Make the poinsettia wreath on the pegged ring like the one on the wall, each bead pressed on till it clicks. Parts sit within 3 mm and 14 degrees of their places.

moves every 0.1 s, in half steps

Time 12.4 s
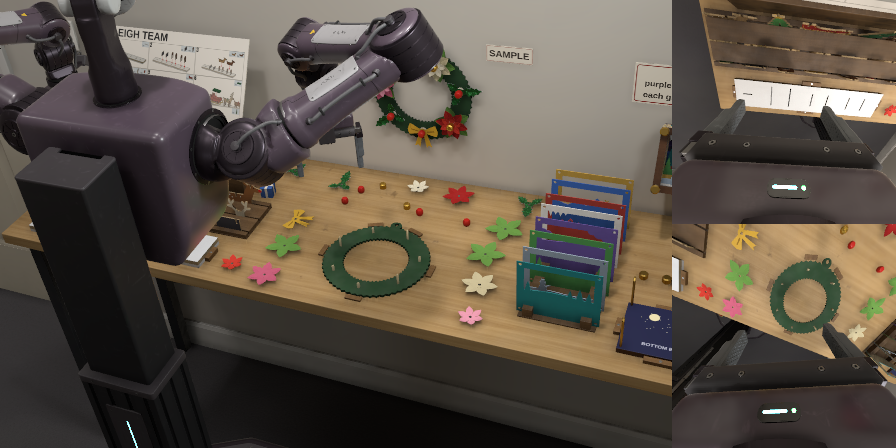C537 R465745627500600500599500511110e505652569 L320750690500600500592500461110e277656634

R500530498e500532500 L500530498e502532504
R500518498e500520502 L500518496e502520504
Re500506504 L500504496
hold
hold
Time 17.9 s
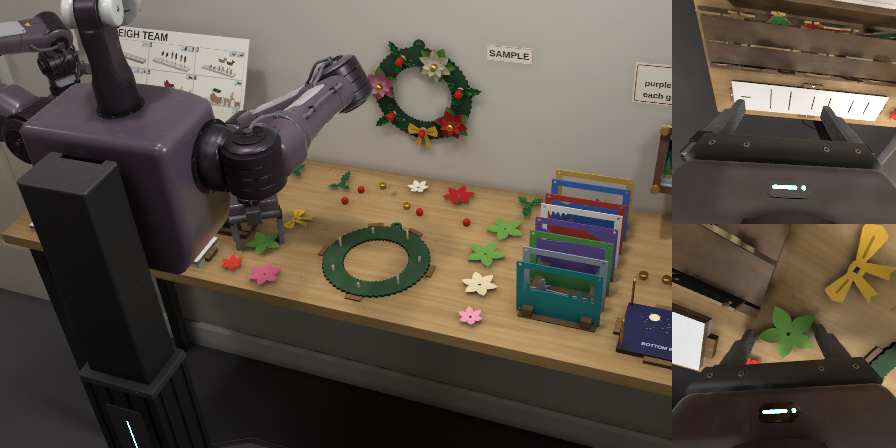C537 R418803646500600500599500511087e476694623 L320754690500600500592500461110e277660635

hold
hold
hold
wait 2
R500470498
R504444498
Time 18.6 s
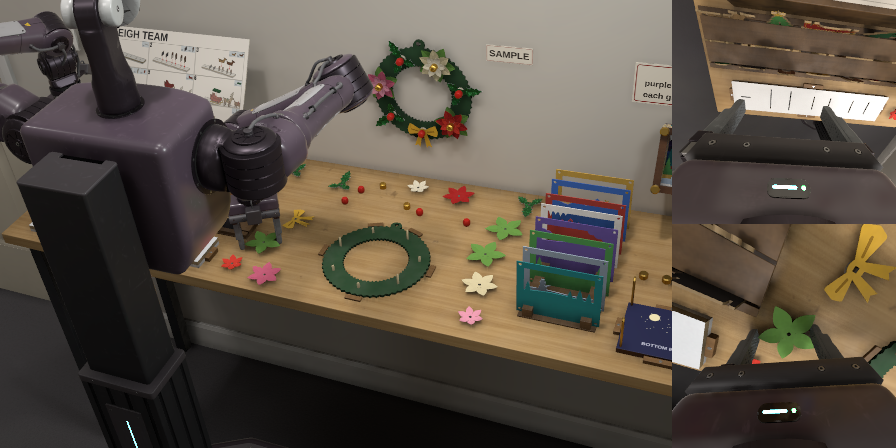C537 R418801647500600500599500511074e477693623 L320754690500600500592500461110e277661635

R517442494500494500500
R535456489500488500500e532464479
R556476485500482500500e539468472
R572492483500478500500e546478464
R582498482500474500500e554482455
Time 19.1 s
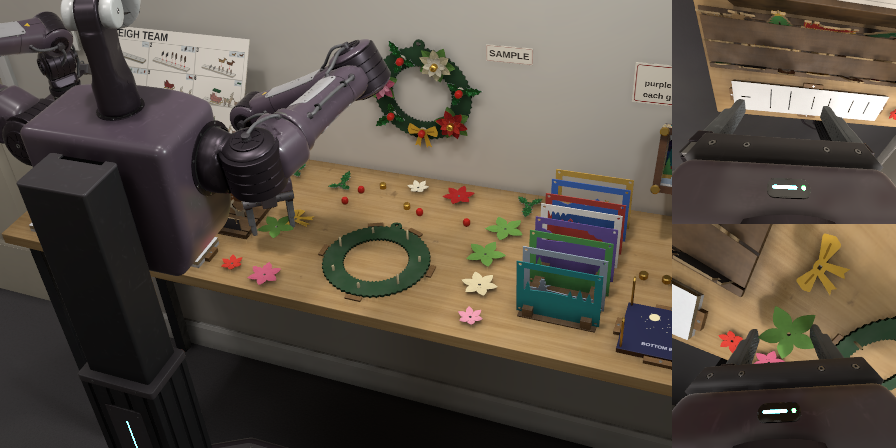C537 R430791644500600500597500524074e487684615 L320754690500600500592500461110e277661634

R588500478500472500500e553480449
R590500478500472500500
R588500478500472500500e554500439
R582502480500474500500e550512438
R574508481500476500500e539518445
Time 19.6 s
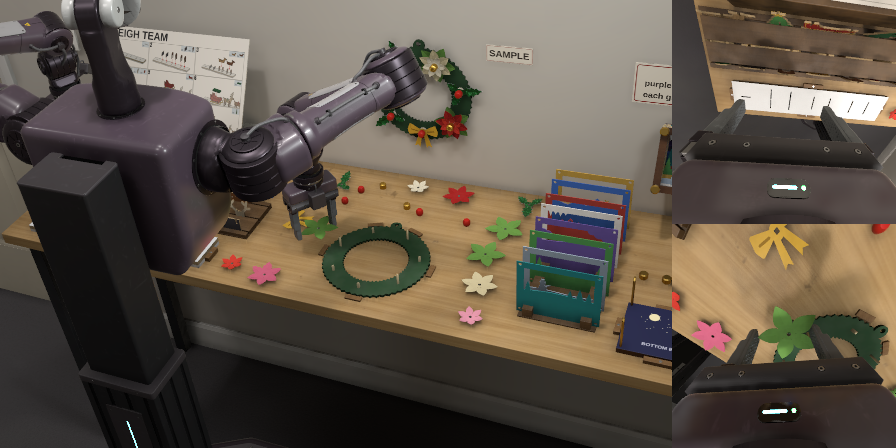C537 R453792639499600500588501548074e502682599 L320754690500600500592500461110e277661634

R556512485500482498500e530524457
R537512489500488498500
R519510494
hold
R500500498500500500500
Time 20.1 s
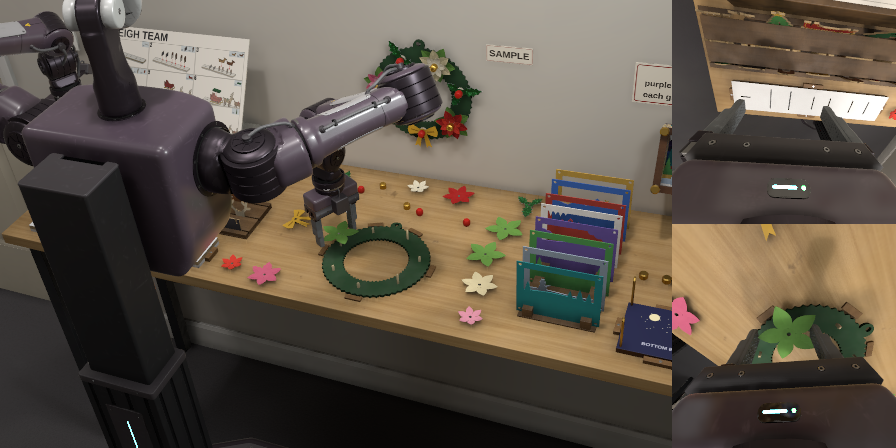C537 R462794637500600500582500557074e506685592 L320754690500600500592500461110e277661634

R500498498
hold
R500500498
R500502498
R500504498
R500508498500498500500
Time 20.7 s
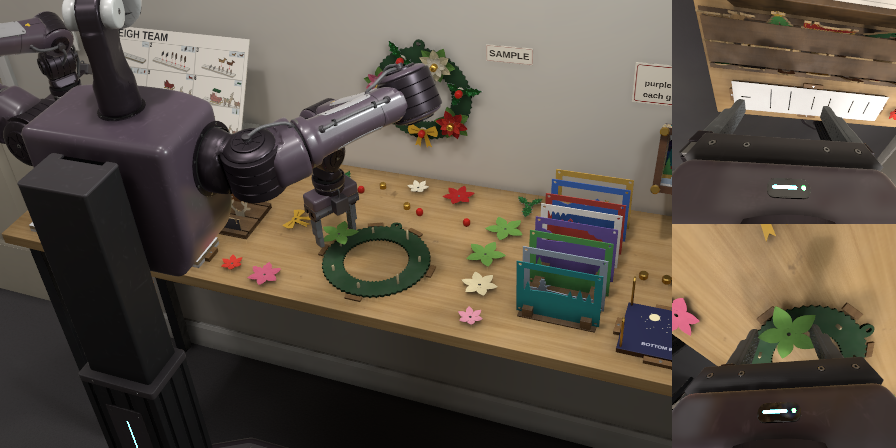C537 R462795637500600500582500557074e506686592 L320754690500600500592500461110e277661634

R500512498
R502514498
R502516496
R500518496
R500518498
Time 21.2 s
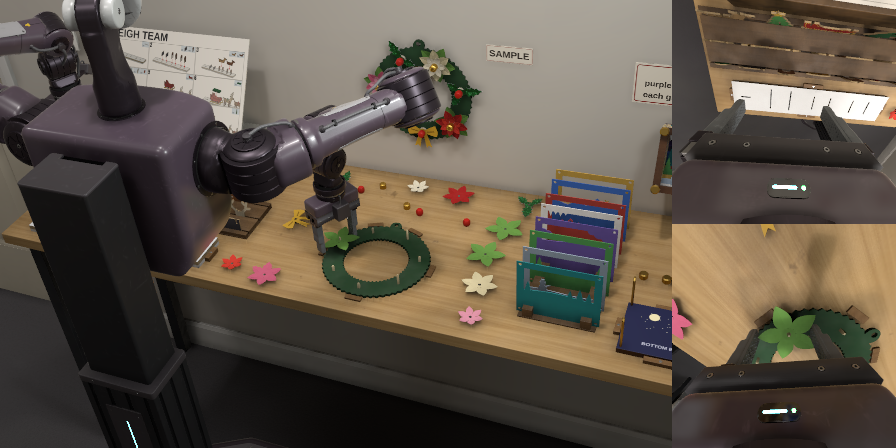C537 R462799637500600499582500558074e506688593 L320754690500600500592500461110e277661634

R500514498502500500510e500516502
R500508498e502516498
Re500508502
hold
hold
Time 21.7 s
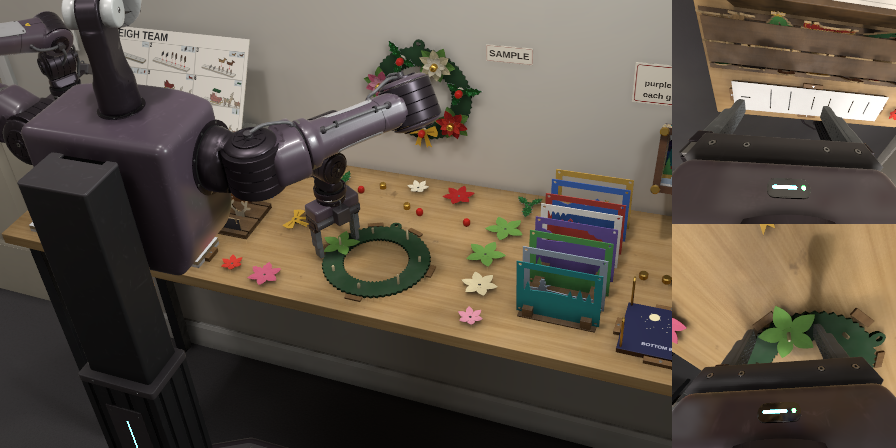C537 R462801637500600500582500558084e506691593 L320754690500600500592500461110e277661634

hold
hold
hold
R502476498
R498452496500500500487
R485450491500498500500
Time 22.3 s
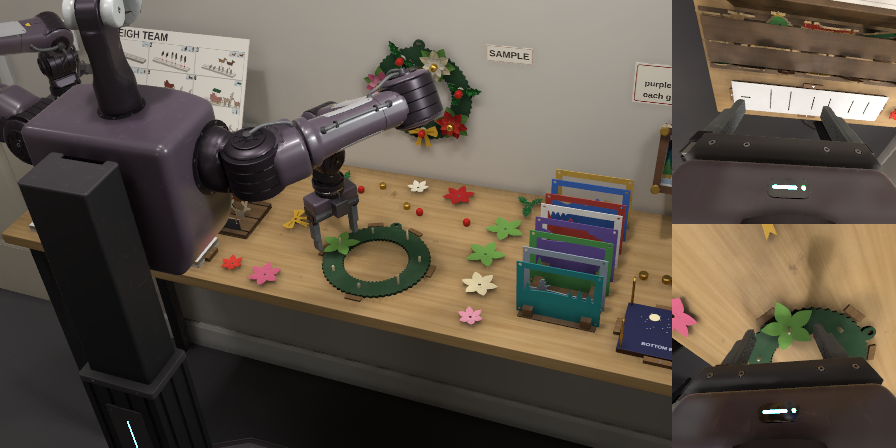C537 R462795637500600500582500558084e507688592 L320754690500600500592500461110e277661634

R469464483500496500500
R452480477500494500500
R437494470500492500500
R425500463500490500500e476504540
R419500462500488502500e467502549
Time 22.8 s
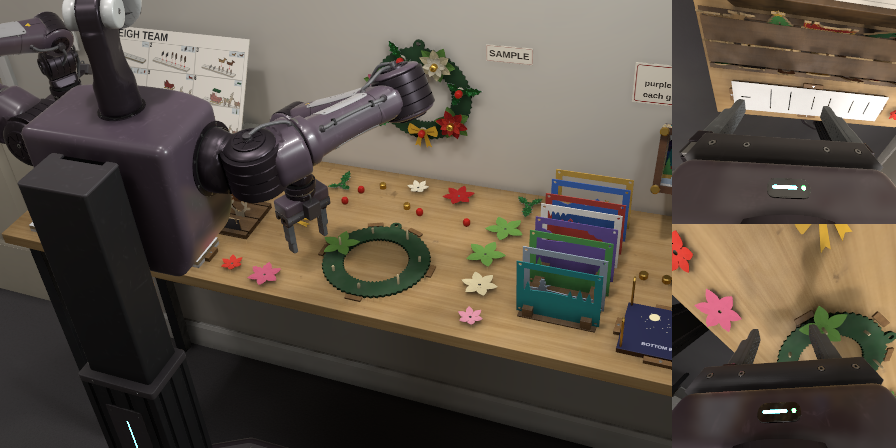C537 R445792629500600500577500564071e503687597 L320754690500600500592500461110e277661634

R417498462500488502500
R419500460500490500500
R427508463500490500500
R435516468500490500500
R450528475500492502500
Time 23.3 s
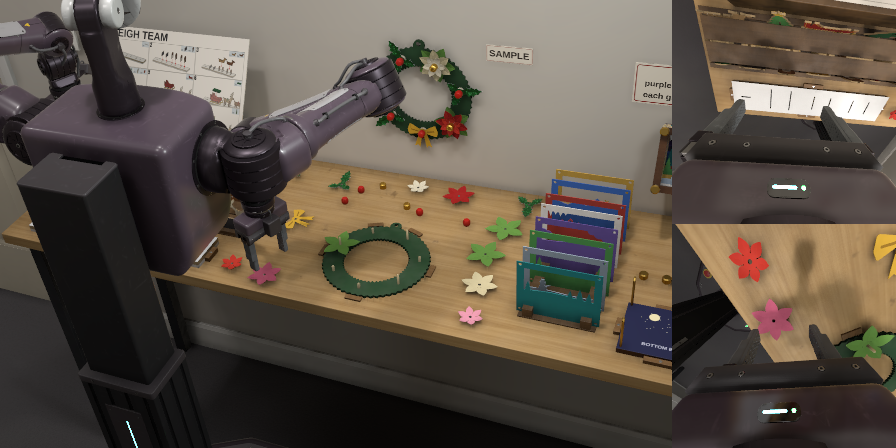C537 R425794620500600500570500571071e492691612 L320754690500600500592500461110e277661634

R467534483
R485522491
R496506496
hold
hold
R506504497
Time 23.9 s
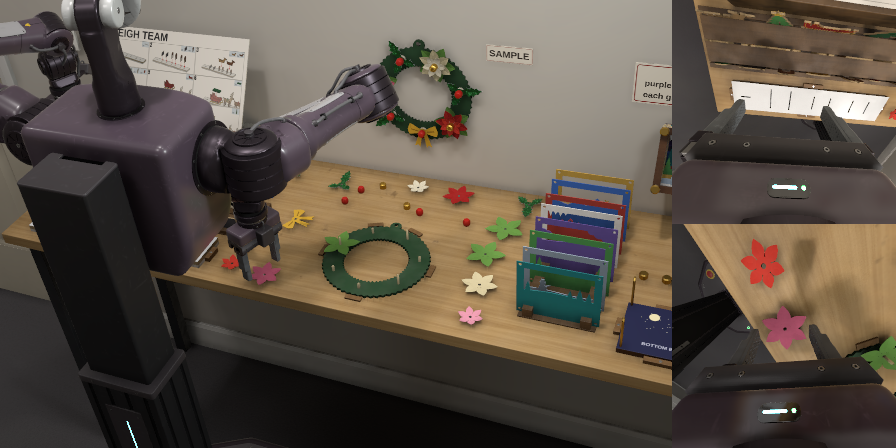C537 R422798619499600500570500572071e488696615 L320754690500600500592500461110e277661634

R513508495500502500500
R513510495500504500500
R508512497
R502514498
R500516498500500500497e491504505
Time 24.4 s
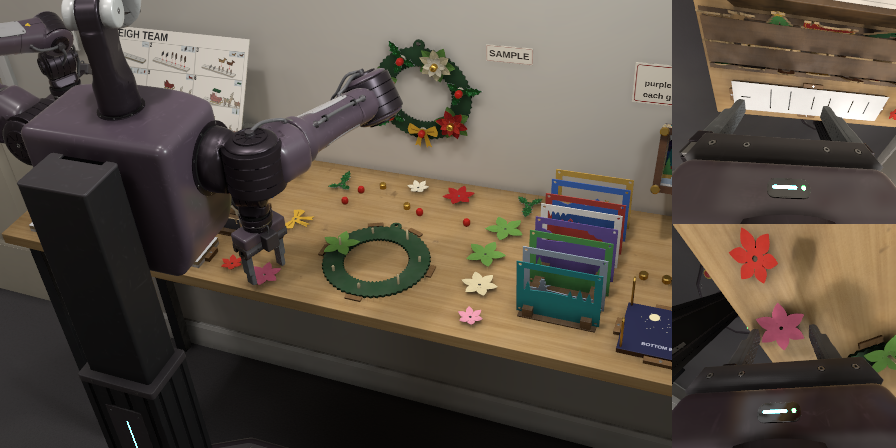C537 R424801619499600500571501570071e489698613 L320754690500600500592500461110e277661634

R500512498500500500496
R500506498
hold
R502500498502500500497
hold
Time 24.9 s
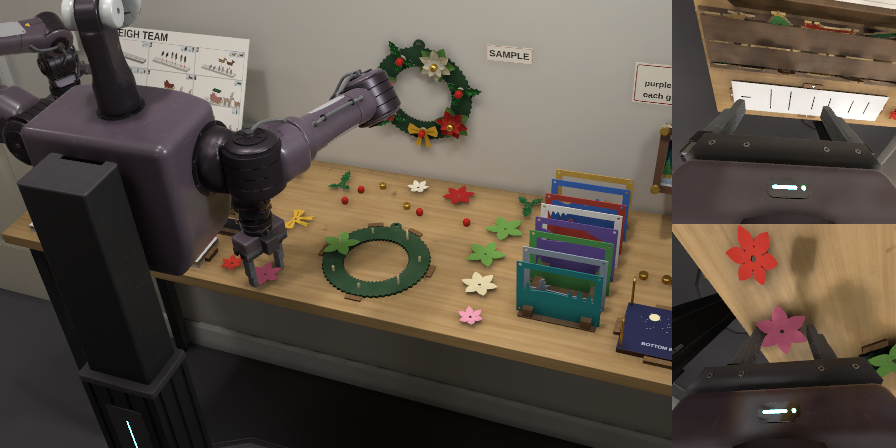C537 R424803619499600500571500570064e489698614 L320754690500600500592500461110e277661634

R500500498500500500497
hold
hold
R500498496500500500497
hold
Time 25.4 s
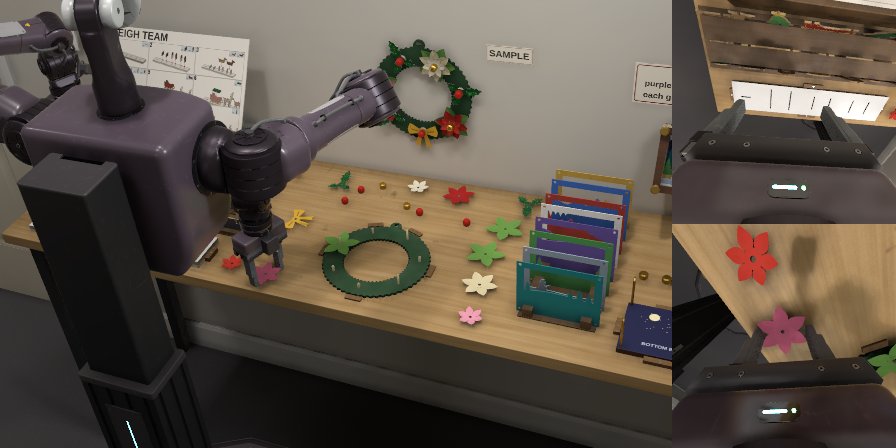C537 R424803619500600500571500570060e489698614 L320754690500600500592500461110e277661634

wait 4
R502500498500500500497
R502500498500500500496
R500500498500500500509
hold
hold
hold
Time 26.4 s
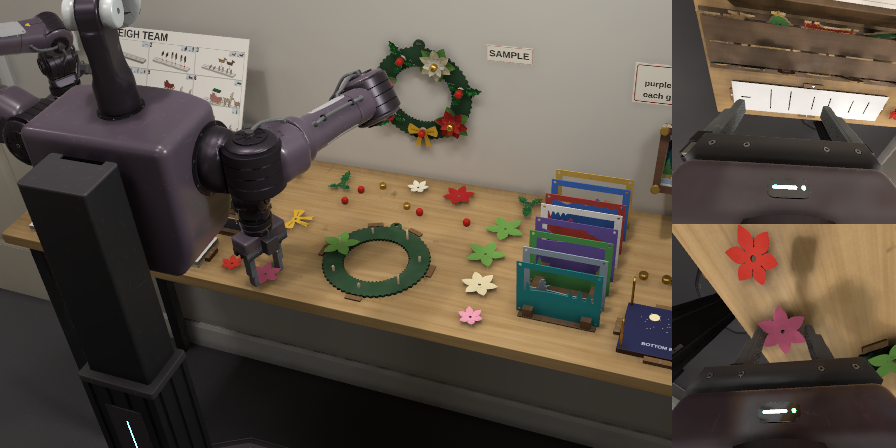C537 R424803619500600500571500570059e488698614 L320754690500600500592500461110e277661634

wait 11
R502494498
R502470498
R504446498500502500500
R516444503500506500500
R531456511500508500500
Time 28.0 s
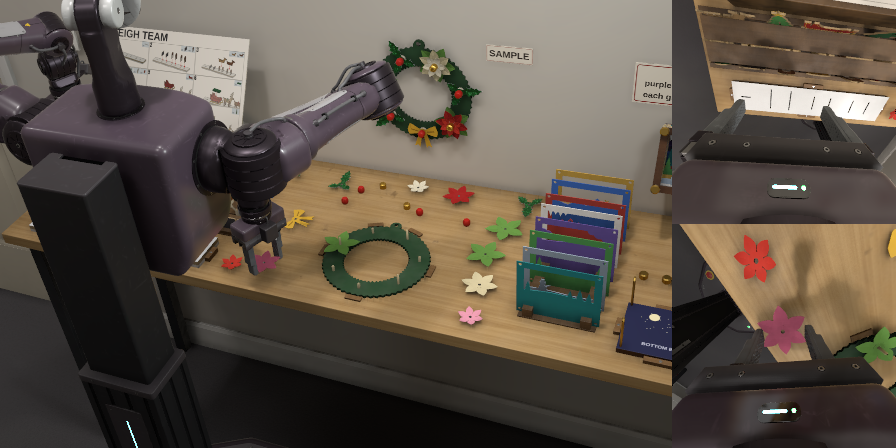C537 R425794619500600500572500569059e491693612 L320754690500600500592500461110e277661634

R548476521500514500500
R564494528500518500500
R575500533500520500500e539488453
R579500536500522500500e535486453
R581500536502524500500e533490451
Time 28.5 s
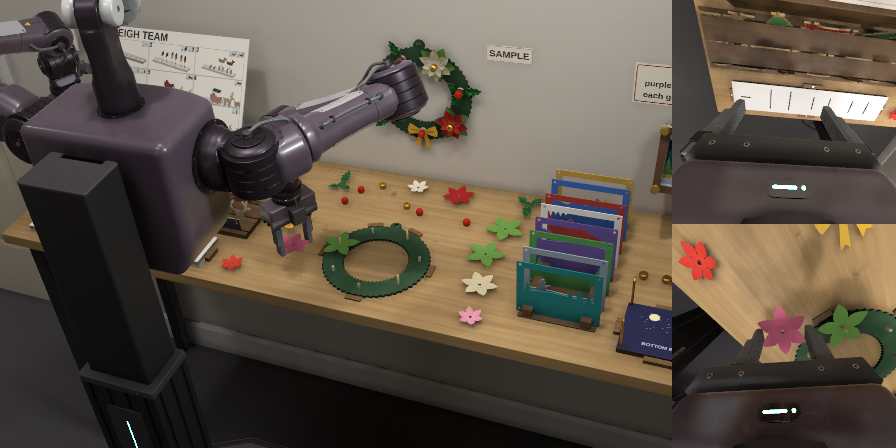C537 R443791628499600500583501556059e502688600 L320754690500600500592500461110e277661635

R581500534502524498500e528494454
R573502531500520498500e519498468
R564506528500518500500e510500481
R548510523500514500500
R535514513500510500500
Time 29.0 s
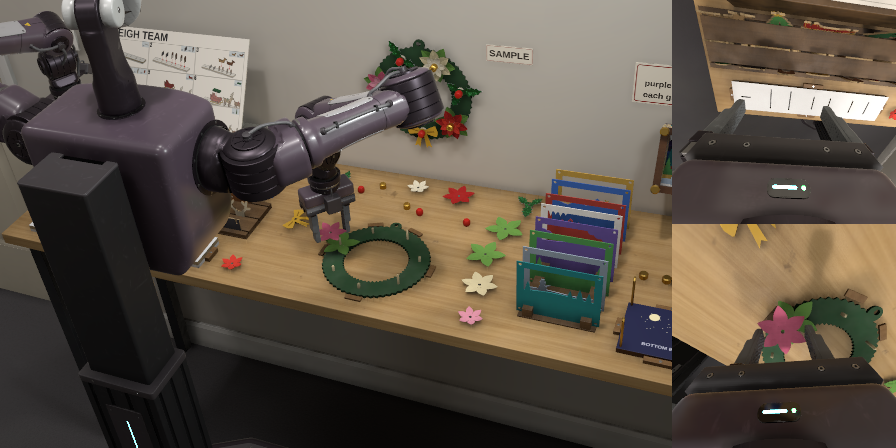C537 R461793636500600500592500539059e507687591 L320754690500600500592500461110e277661634

R518510504
hold
R500498498
hold
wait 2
R504498496500504500500
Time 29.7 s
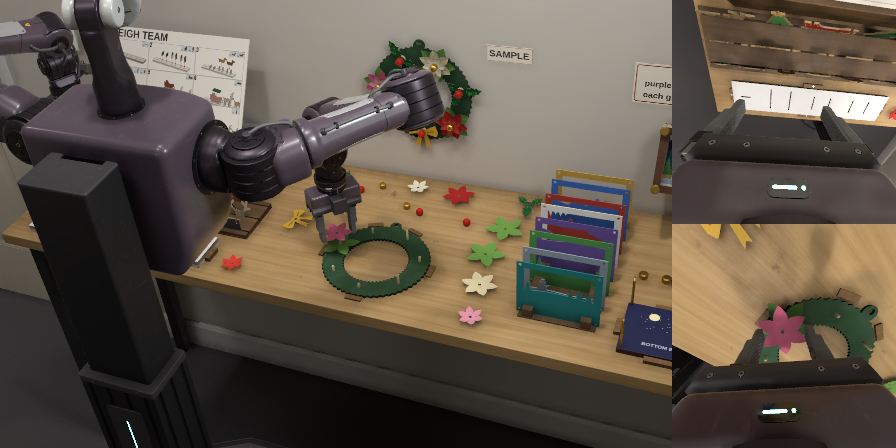C537 R463794637500600500593500538059e507688590 L320754690500600500592500461110e277661634

R509498493500506500500
R507502495502504500500
R504504496
R500506496
R500508498
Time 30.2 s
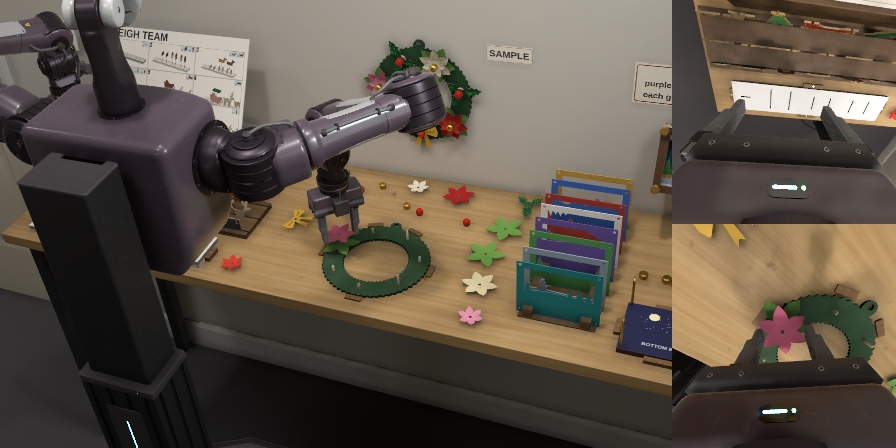C537 R464795637500600500594500535059e508688589 L320754690500600500592500461110e277661634

R500512498
R500516498
R500518498
R500516498500500500510
R500510496
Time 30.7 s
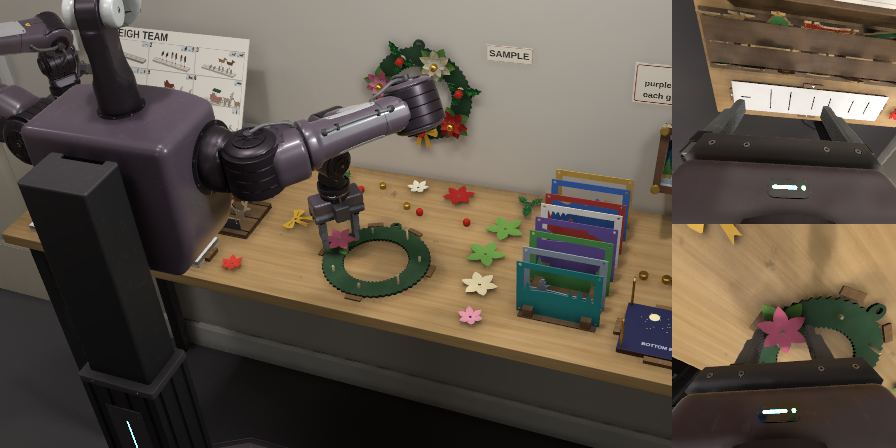C537 R464799637500600500594500535058e507691590 L320754690500600500592500461110e277661634

hold
hold
hold
hold
hold
hold
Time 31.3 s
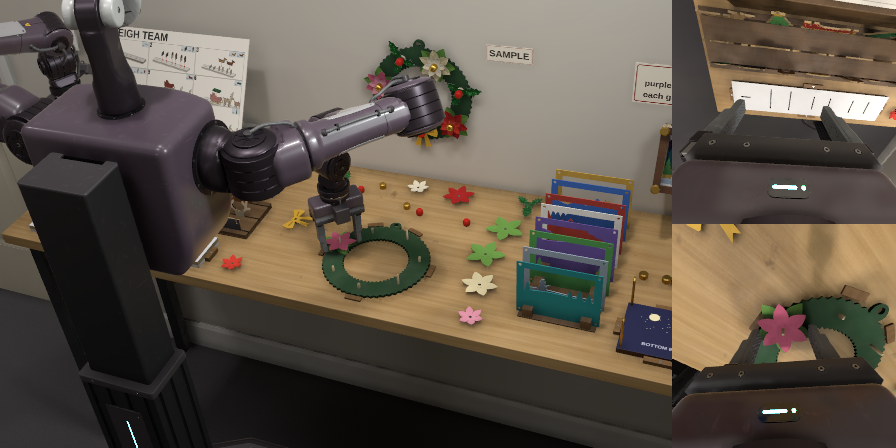C537 R464800637500600500594500535069e507691590 L320754690500600500592500461110e277661634

R502480498
R502462496500500500487
R511462487500496500500
R525472472500492500500
R542484456500488500500
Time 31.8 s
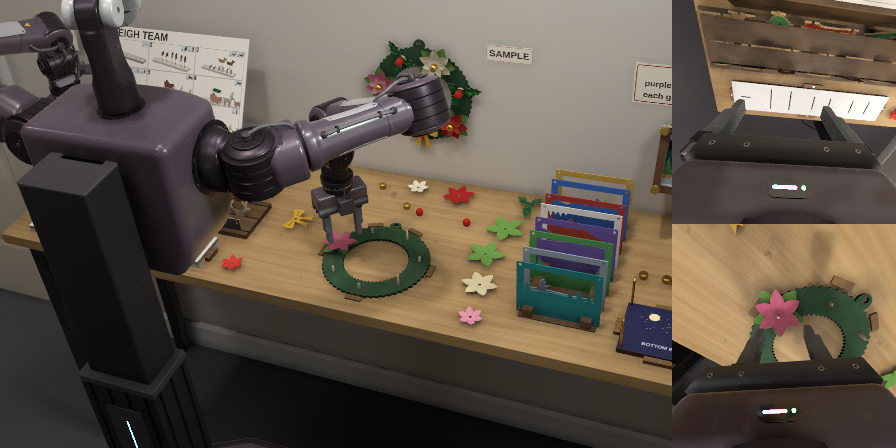C537 R468792633500600500592500539056e510687585 L320754690500600500592500461110e277661634

R553496445500484500500
R562500436500482500500e522512412
R567500430500480500500e517512401
R567500430500478500500
R567500432500478500500
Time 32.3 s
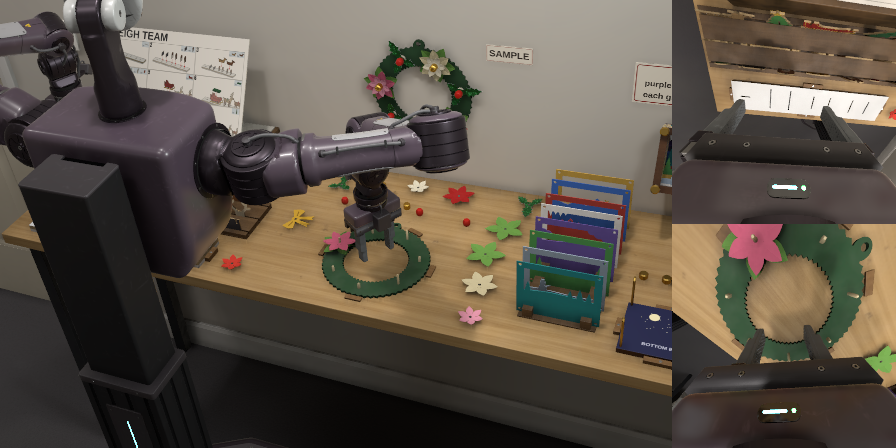C537 R486792615500600500583500555056e515689559 L320754690500600500592500461110e277662634

R567500430500480500500
R567500430500480500500
R569500430500478500500
R569500432500478498500e476512417
R567500430498478498500e475508425
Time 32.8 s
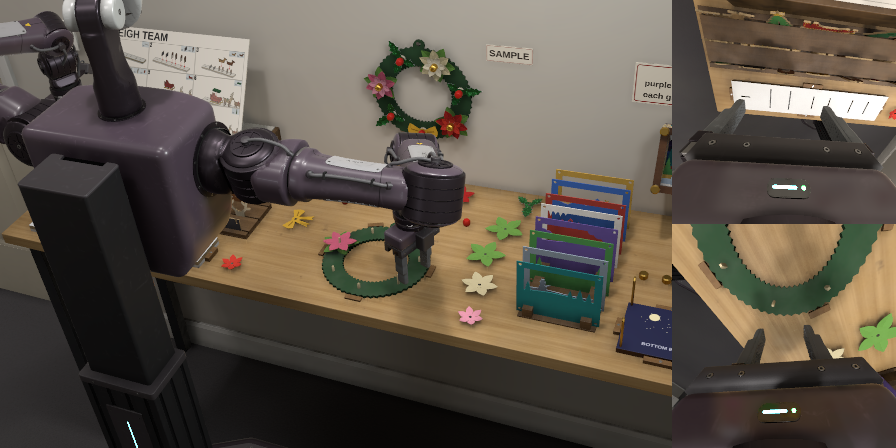C537 R504792596499600501571500571056e510694530 L321754690500600500592500461110e277661634

R567500430498480498500e470510433
R567500430500480500500e468512439
R565500432500478500500
R560506437500480500500
R551514447500482498500
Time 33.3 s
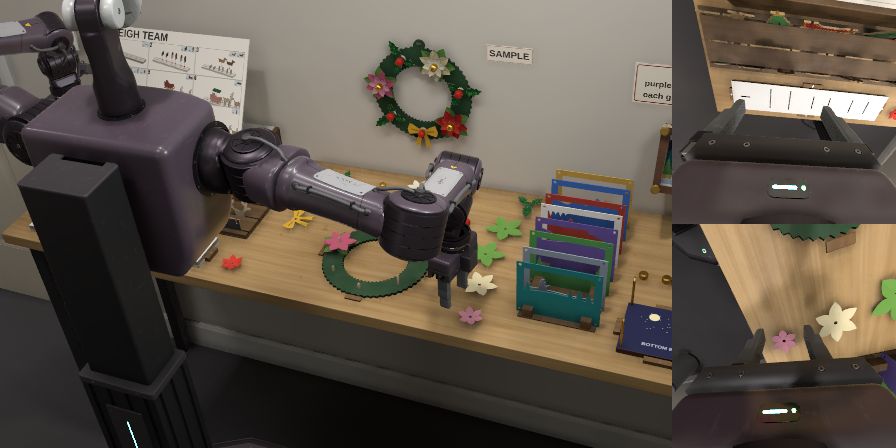C537 R522793578499600500556500583056e502696514 L321754690500600500592500461110e277661635

R540524460500486498500
R527530472500492500500
R512520483500496500500
R503506494
hold
hold
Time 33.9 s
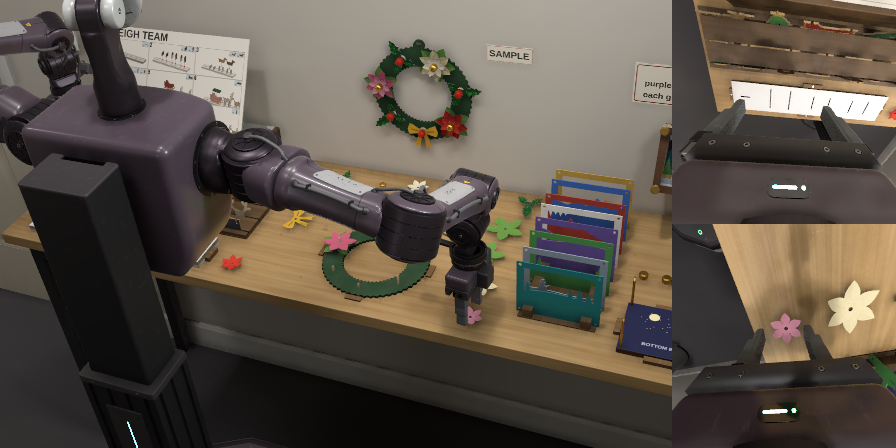C537 R527798573499600500551500586056e501696513 L321754690500600500592500461110e277661635

hold
hold
R498498502
R496498504
hold
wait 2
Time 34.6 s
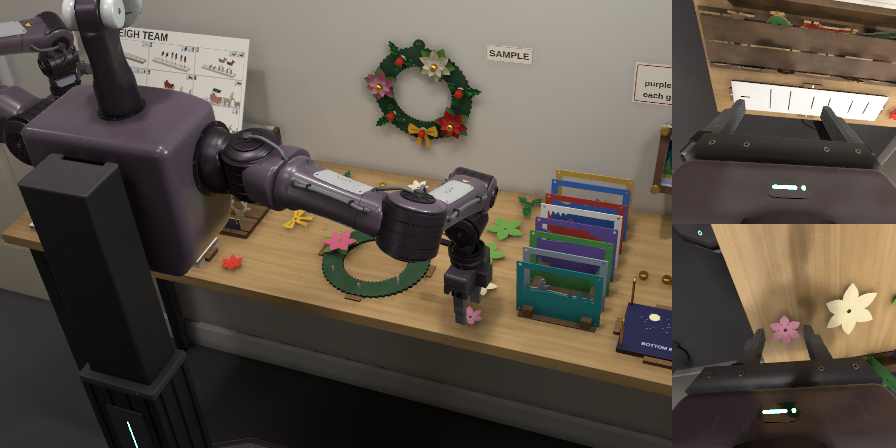C537 R527798574499600500551500586056e501696513 L321754690500600500592500461110e277661635

R502506498
R504516498
R502520498
R498518500500500500497
R498512498500500500496
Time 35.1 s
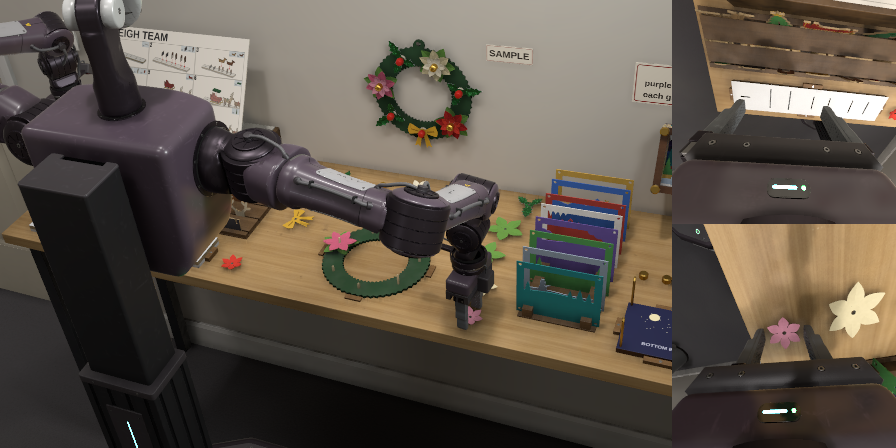C537 R527802574499600500551500586056e502696515 L321754690500600500592500461110e277661635

hold
R498500498
R498500500500500500497
hold
R500498500500500500497
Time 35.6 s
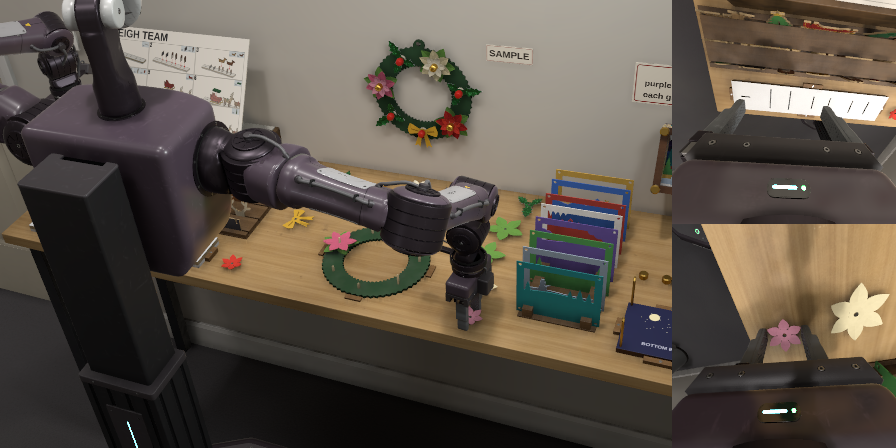C537 R527803574499600500551500586049e503695516 L321754690500600500592500461110e277661635

hold
R498498498500500498497
hold
hold
R500498500500500500497
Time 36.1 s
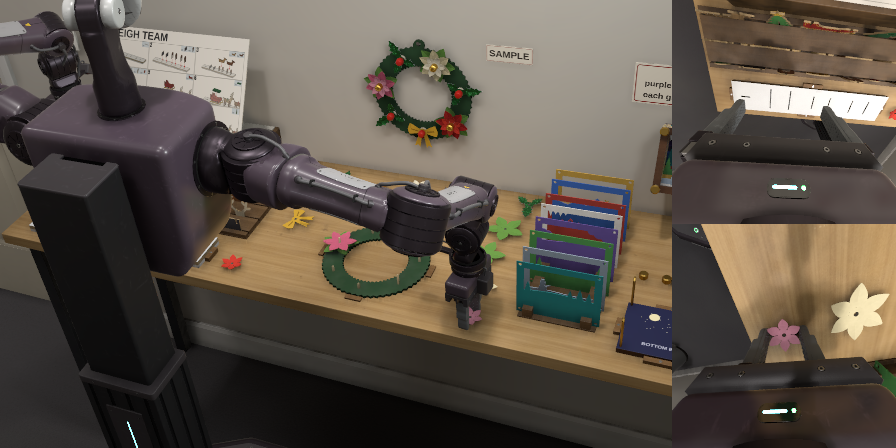C537 R527803574500600500551500586043e503695515 L321754690500600500592500461110e277661635

hold
hold
hold
hold
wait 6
R498472498e491506487
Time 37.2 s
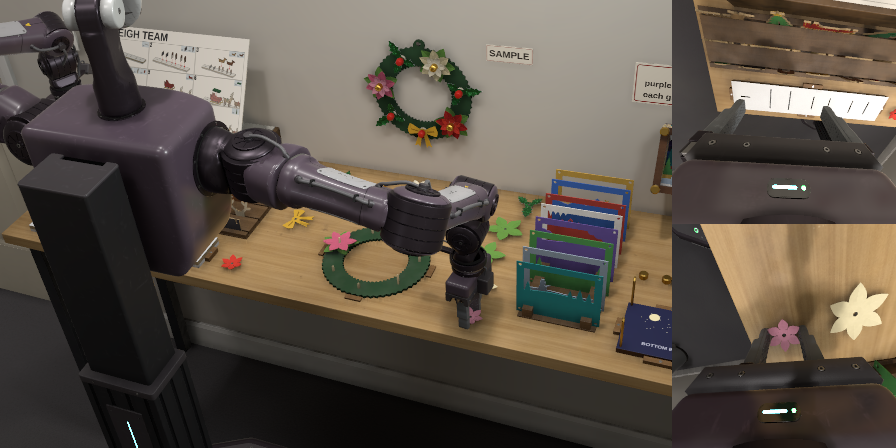C537 R528803574500600500551500586041e503695516 L321754690500600500592500461110e277661635

R496446500e484506476
R485444511e489506485
R474456524e504496504
R458476540500502500500e516486520
R445492553500504502500
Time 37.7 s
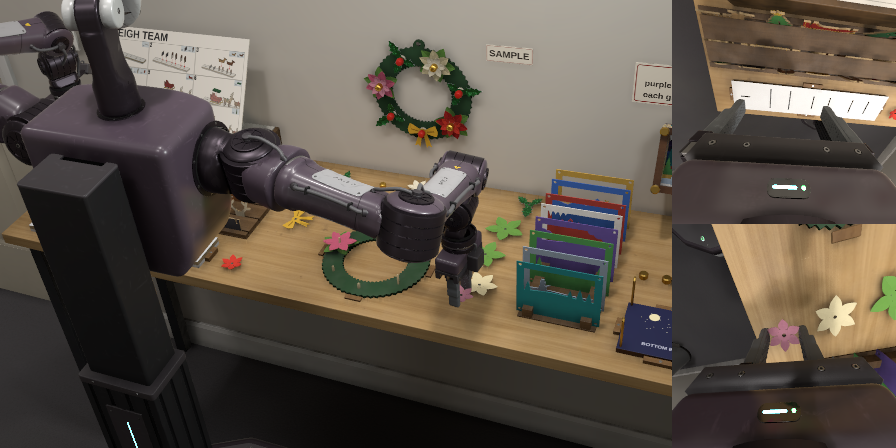C537 R522792579500600500552500585041e502695514 L321754690500600500592500461110e277661635

R436498562
R433498568500502500500
R429500566500504500500
R428498565
R429498568500502500500
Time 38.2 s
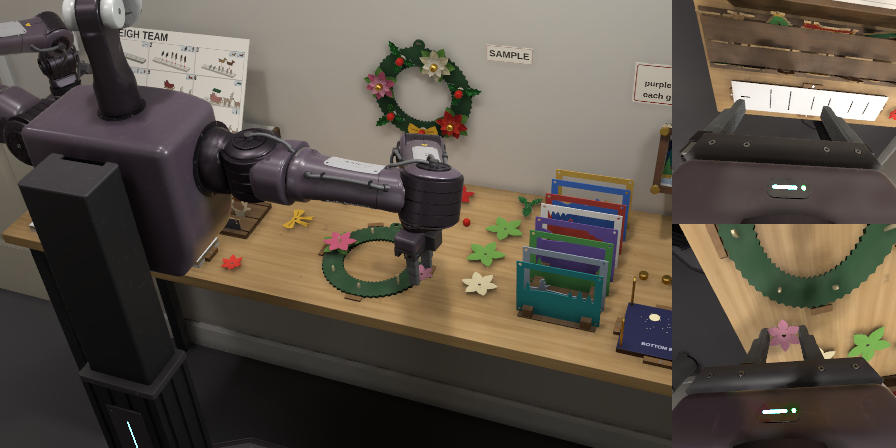C537 R504791598500600500554500584041e510694530 L321754690500600500592500461110e277661635

R431498568500504500500
R431498568e523492599
R429498568502502500500e517490600
R429498568502504500500e506492605
R429498566
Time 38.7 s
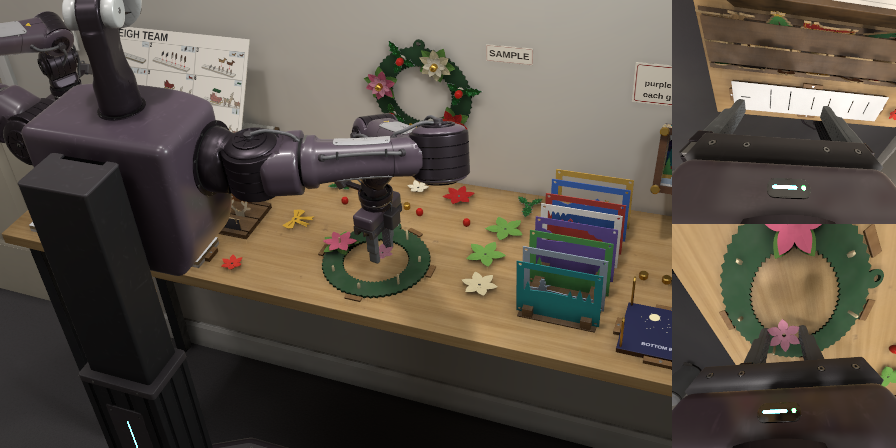C537 R485791617500600500557500582041e515692557 L320754690500600500592500461110e277661635

R429498566500502500500
R431500566500504500500e482494607 Le502500502
R438502560e477496596
R447504553e474502580
R458510538502502502500e478504558
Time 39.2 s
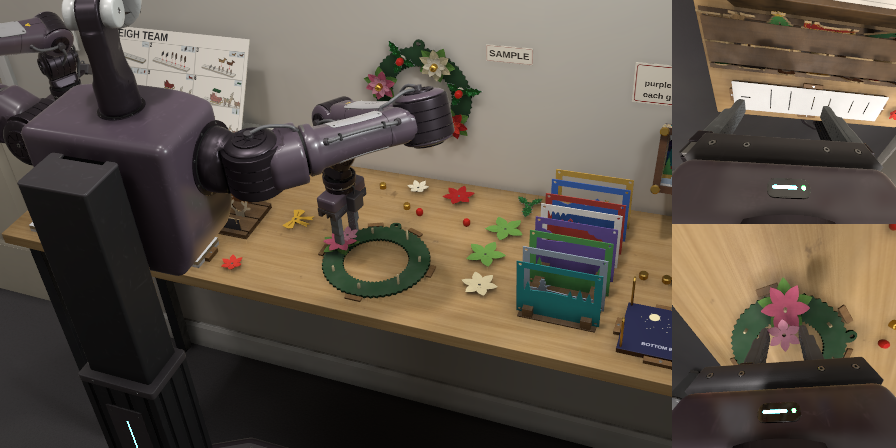C537 R467792634500600500559500581041e510692584 L320754690500600500592500461110e277661634

R471512525e480510540
R487508511
hold
hold
hold
